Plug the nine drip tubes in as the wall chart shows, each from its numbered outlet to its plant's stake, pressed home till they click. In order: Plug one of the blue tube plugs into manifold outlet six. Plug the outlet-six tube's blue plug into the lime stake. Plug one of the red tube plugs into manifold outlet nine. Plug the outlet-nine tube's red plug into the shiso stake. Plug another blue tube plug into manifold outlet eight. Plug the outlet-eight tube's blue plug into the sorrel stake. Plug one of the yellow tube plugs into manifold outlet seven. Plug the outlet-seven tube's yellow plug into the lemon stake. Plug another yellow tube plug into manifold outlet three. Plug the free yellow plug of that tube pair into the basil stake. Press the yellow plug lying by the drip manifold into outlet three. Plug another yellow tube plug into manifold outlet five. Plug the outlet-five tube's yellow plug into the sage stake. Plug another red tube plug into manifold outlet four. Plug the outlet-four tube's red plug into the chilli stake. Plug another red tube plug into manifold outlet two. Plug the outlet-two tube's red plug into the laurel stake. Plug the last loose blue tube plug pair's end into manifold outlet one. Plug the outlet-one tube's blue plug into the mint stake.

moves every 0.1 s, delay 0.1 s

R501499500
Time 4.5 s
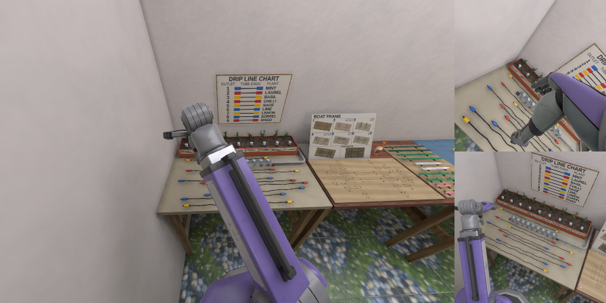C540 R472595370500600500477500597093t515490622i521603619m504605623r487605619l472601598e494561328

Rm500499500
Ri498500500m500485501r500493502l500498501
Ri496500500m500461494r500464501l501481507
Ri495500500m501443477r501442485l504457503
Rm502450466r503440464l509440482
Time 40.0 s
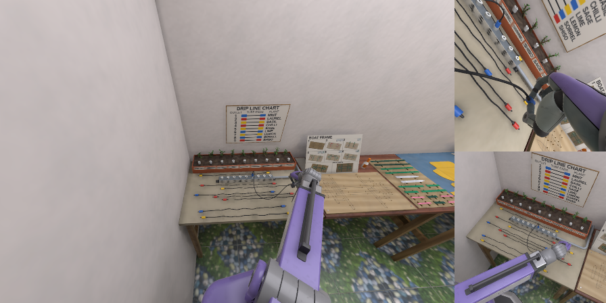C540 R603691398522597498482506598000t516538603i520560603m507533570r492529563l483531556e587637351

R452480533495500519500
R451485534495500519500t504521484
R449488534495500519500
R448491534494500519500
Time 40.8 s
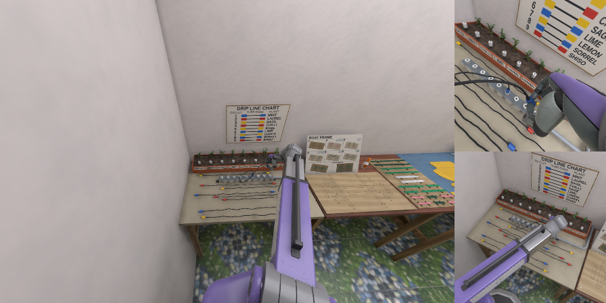C540 R563680422475595482478512597000t517538604i519560603m507533570r492529563l483531556e577629381

R449502534495501519500
R448504534495501519500
R448506534494501519500
R448507534494500519500
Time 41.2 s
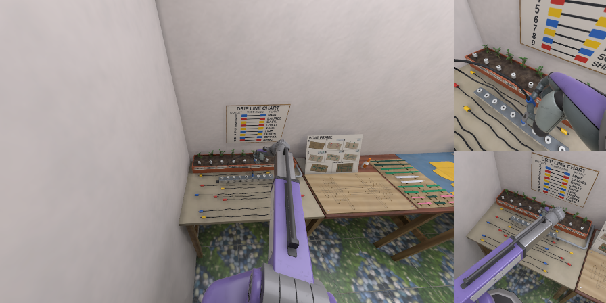C540 R543681435453585476475514596000t517538604i519560603m507533570r492529563l483531556e570634397

R449509533495500519500
R449513533495501519500
R452516531495501518500
R460521526496501516500
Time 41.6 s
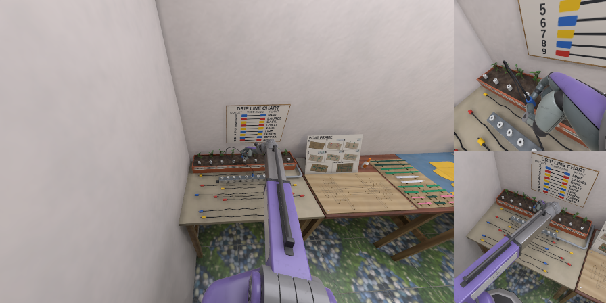C540 R523683448434569469471515595000t517538604i519560603m507533570r492529563l483531556e562644413

R471524519497501513500
R483524511498501509500
R491522505
R497513501t504522483i504482489
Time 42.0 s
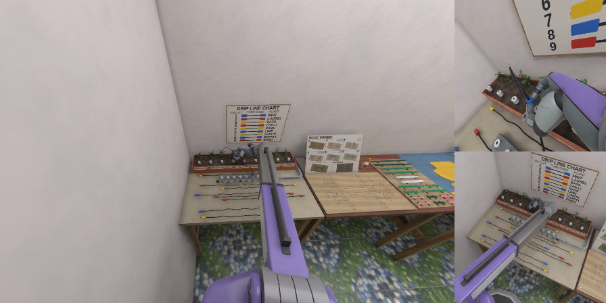C540 R510691456423554466469515594000t517538604i519560603m507533570r492529563l483531556e556658423

Rt504518486i503486492l501500500
R500501500t503514490i502490495m500500499
Rt503516488i502488493
Rt503518486i503486491
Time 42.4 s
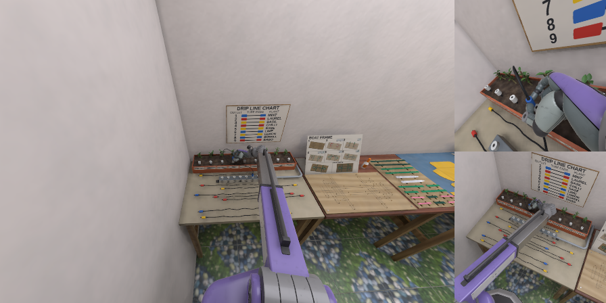C540 R509695457423554466469514594000t518538604i519560603m507533570r493529563l483531556e555661423

Rt503520484i503484490l500500501
Rt503522482i504482488
hold
Rt503518486i502486491
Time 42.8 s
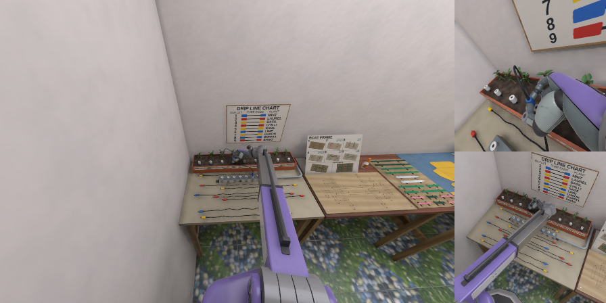C540 R509695457423554467469514594000t518538604i520560603m507532569r493529563l483531556e555661423

Rt503517487i502487492
Rt504519485i503484490
Rt503518486i502486491
Rt503513490i501490495m500500499l501500499
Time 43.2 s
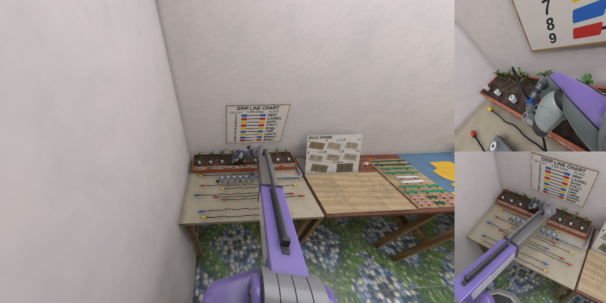C540 R509695457423554466469515594000t518538604i520560604m507532569r493529563l483531556e555661423

R503500500500500502500t502512491i501491496l501500500
R504500500499500503500t502515489i501489494m501500500
R504501501t502513491i501491495
R504504501499501501500t502515489i502489494
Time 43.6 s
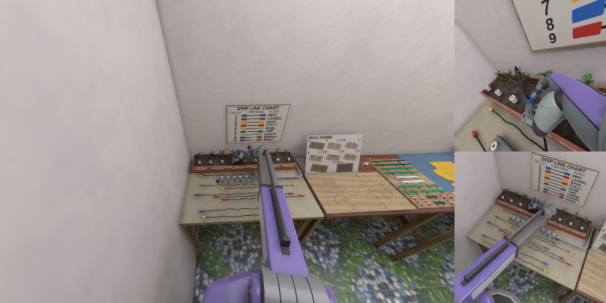C540 R509695457422552466468514594000t518537604i519560604m507532569r493529563l483531555e556662424

R503507501t503517487i503487492m499500500l500500501
R503509501t502520485i503485490
R502508502t503522483i504484489
R500508502t502523482i504483488m500500501l501500501
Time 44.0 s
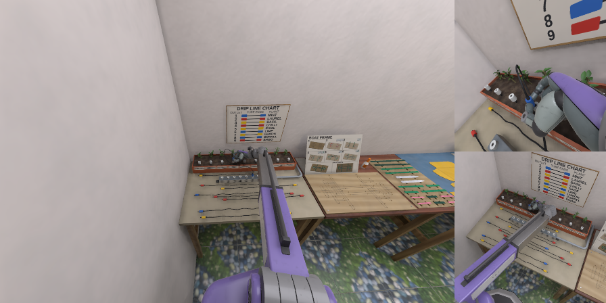C540 R510697457421552467469513594000t519537604i519559604m507532569r493529563l483531556e556664424

R500509502
R499511501i504484489
R499512501t499522484i504483488
R498512500
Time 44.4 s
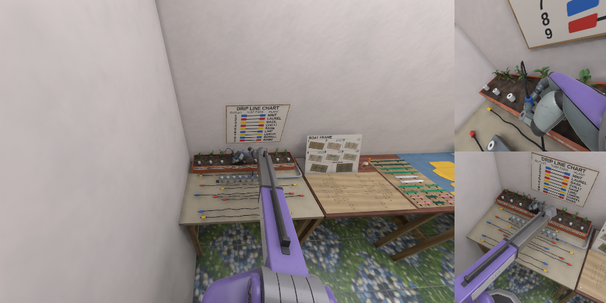C540 R509698458421551467469514594000t523537604i519558602m507532570r493529563l483531556e556665424

R499512500
R500500501500500500500
hold
hold
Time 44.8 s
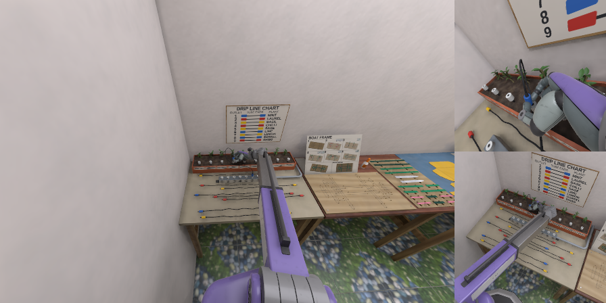C540 R511698459421552467469513594000t523537605i519558602m507532570r493529563l483531556e558666426

hold
hold
hold
R499498500
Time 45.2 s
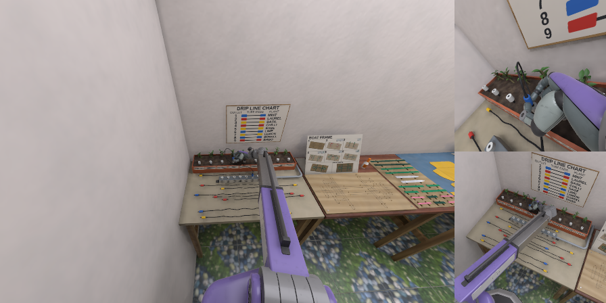C540 R510698458421551467470513594000t522537605i519558602m507532570r493529563l483531556e556665424

R500496500
R500495500505500500500
R500494501510499501500t500522482
R500494501512499501500
